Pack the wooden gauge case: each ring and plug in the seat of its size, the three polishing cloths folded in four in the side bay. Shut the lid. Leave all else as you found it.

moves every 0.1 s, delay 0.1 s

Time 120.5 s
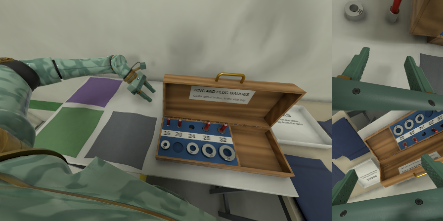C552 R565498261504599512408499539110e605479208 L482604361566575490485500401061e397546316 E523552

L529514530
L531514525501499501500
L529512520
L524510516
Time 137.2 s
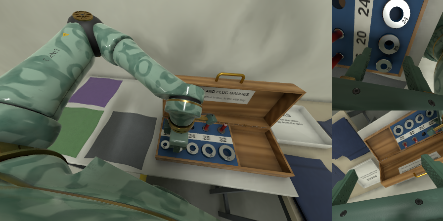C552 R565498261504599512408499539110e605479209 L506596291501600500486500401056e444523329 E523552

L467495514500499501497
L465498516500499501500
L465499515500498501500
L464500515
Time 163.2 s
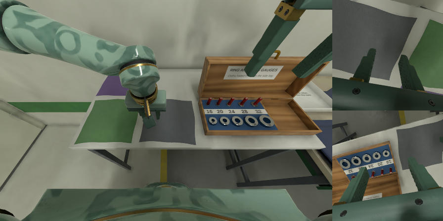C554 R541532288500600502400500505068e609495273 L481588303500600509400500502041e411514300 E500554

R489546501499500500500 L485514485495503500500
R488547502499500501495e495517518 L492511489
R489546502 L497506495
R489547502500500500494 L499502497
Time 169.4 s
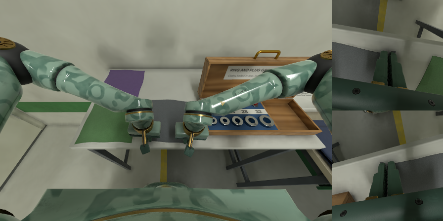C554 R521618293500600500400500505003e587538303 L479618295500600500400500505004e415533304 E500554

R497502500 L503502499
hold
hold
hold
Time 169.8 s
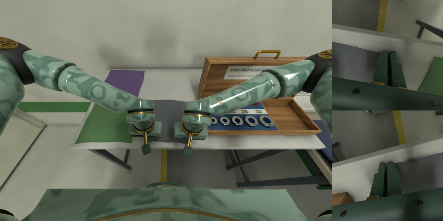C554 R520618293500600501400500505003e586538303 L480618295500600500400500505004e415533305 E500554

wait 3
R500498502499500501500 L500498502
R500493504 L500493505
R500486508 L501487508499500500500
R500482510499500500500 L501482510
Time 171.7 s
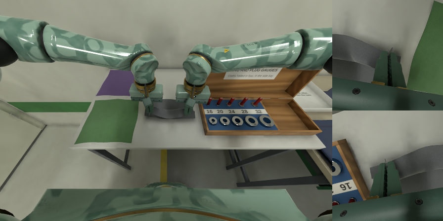C554 R521596319499600491400499505003e588524301 L481596321500600491400500505003e416521303 E500554

R502502523 L501501523498500500500
R501506522498500500500 L501507523498500500500
R501510522 L501510522
R501513520499500500500 L501512521499500500500
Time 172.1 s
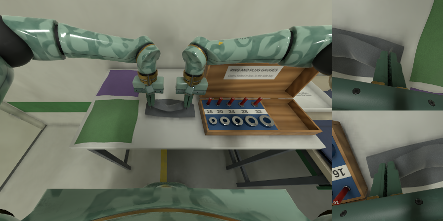C554 R521598329499599488400500505003e584526303 L482598330500599488400500505003e421523305 E500554

R501514520499500500500 L501514520499500500500
R501514519499500500500 L501514519499500500500
R501515518499500500500 L501515518499500500500
R501516517499500500500 L501516517499500500500
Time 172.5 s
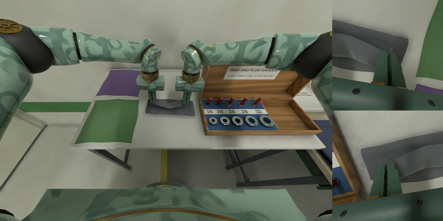C554 R522604337499599485400500505003e579531305 L482604339500599485400501505003e427528307 E500554

R501518515499500500500 L501518515499500501500
R500518514499500500500 L501518514499500501500
R500516511499500500500 L501516511499500500500
R500513509 L500513508
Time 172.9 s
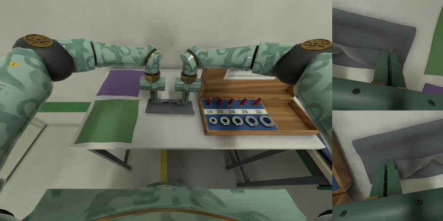C554 R522612343499598482400500505003e573536306 L483612345499598482400500505003e433535308 E500554

R500510506500500500500 L500510506
R501507504 L501507504500500500500
R501504502 L501503502
R500501500
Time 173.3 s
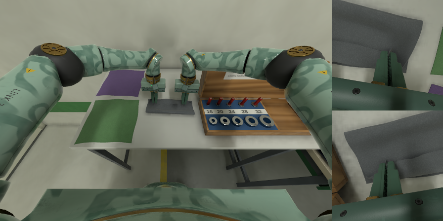C554 R522615346499598482400500505003e571539307 L483615347499598482400500505003e436538308 E500554

hold
hold
hold
R500495497 L499496497
R500491494 L499491494501500500500
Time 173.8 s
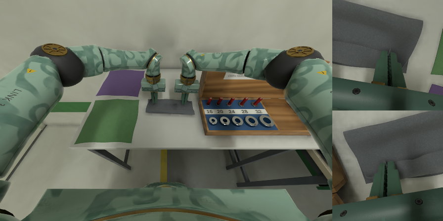C554 R522615345499598482400500505003e572538307 L483615347499598482400500505003e435537308 E500554

R500486491501500500500 L499486491502500500500
R500482488501500500500 L499482488
R499480486501500500500 L499481486501500500500
R499480485501500500500 L499480485502500500500
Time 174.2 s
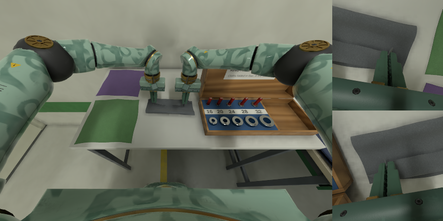C554 R522609341499599484400500505003e576533306 L482609343499599484400500505003e429531307 E500554

R499481484502499500500 L499481484502500500500
R500482482 L499482482502500500500
R500484480502500500500 L499485480502500500500
R499486479502500500500 L499487479502500500500
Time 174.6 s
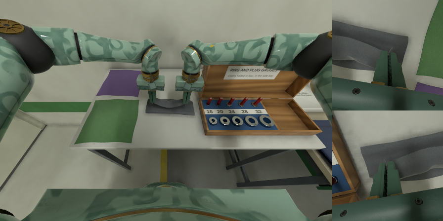C554 R522601334499599487400500504003e582528304 L482601336499599488400500505003e423525306 E500554

R499489478502500500500 L499489478502500500500
R499490477502500500500 L499490477502500500500
R499494477503500500500 L499495476502500499500
R499499476503500499500 L499499476503500499500
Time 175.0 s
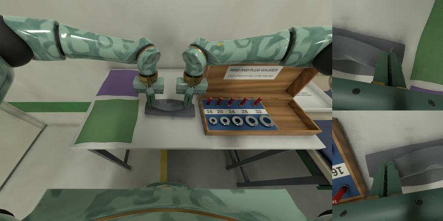C554 R521597325499600491400499505003e587525302 L481597327499600492400500505003e418521304 E500554

R499505477502500499500 L498504477503500500500
R499509478502500500500 L499509478503500500500
R499512479503500500500 L499512479502500500500
R499512480 L499513481502500500500
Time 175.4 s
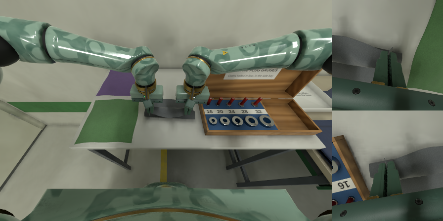C554 R521600316500600496400500505003e589526301 L481600317500600497400500505003e415522303 E500554

R499511483502500500500 L499511484502500500500
R499509487 L499509486
R500507490501500500500 L500507490501500500500
R500505492501500500500 L500505492501500500500
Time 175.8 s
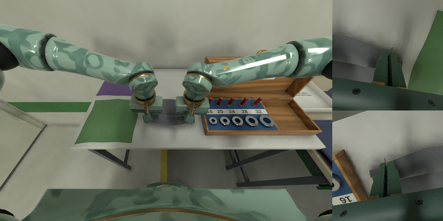C554 R521604310500600499400500505003e589528301 L481605311500600499400500505003e414524303 E500554

hold
L500500498
hold
L500500500
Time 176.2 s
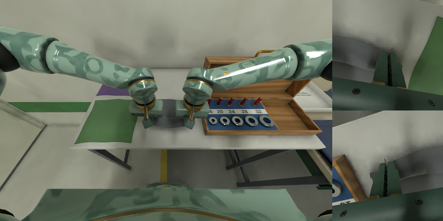C554 R521605308500600499400500505003e589528301 L481606309500600500400500505003e414524303 E500554

hold
hold
R501499500 L498498500
R503498500 L497497500
R505496500 L495496501
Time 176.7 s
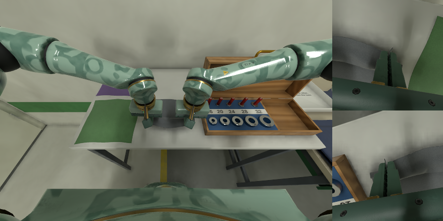C554 R521605308500600499400500505003e589528301 L480605310500600500400500505003e413524303 E500554

R506495500 L494495501
R506495501 L493495501
R507495501501500500500 L493494502
R507496501 L493495502
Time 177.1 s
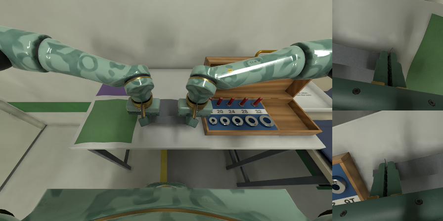C554 R523603309499600500400499504003e592527300 L478603310500600500400500505004e411522302 E500554

R507497500 L493496501
R507498500 L493498500
R507498499 L493499500499499501500
R507499499 L493499500
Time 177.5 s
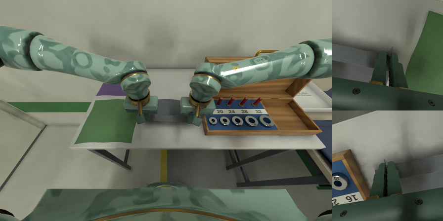C554 R524602309497600501400497504003e594526299 L477602311502600500400502506007e409522301 E500554

hold
hold
L494501499500499503500
hold
hold
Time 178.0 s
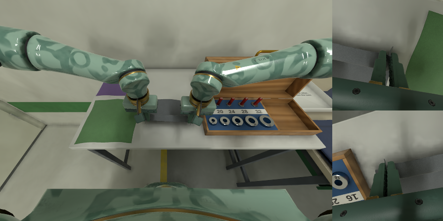C554 R524601309497600501400497504003e594526299 L477601311503600500400503506007e408522301 E500554

R502501499 L498501500
R499502499 L501502499
R500501499 L500501499
R501500499500501498500
